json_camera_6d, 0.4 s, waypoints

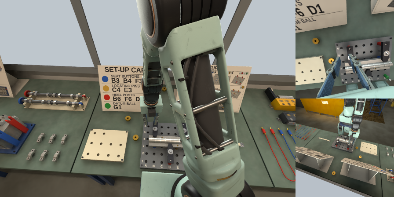R 16 122 745, 1 62 78, 100 -7 4, 33. Base. Camera 786, 0 -63 -77
{"arm": {"position": [0.016, 0.122, 0.745], "rotation": [-0.079, -0.779, 0.623, 0.997, -0.068, 0.041], "gripper": 0.033}, "base": [0.000, 0.000, 0.000]}

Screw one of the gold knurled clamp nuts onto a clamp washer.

{"arm": {"position": [-0.086, 0.077, 0.788], "rotation": [-0.435, -0.702, 0.563, 0.900, -0.341, 0.270], "gripper": 0.045}, "base": [0.000, 0.000, 0.000]}
